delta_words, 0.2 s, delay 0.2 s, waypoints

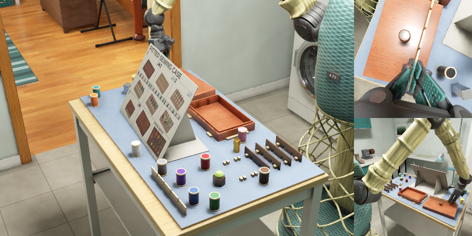R -78 949 1997, 16 96 -24, -84 0 -55, 3. Base. Camera 1032, -1 51 86, 100 3 0

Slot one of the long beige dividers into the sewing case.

R right 1 down 12 near 1 cw 1 close 3 B500500500
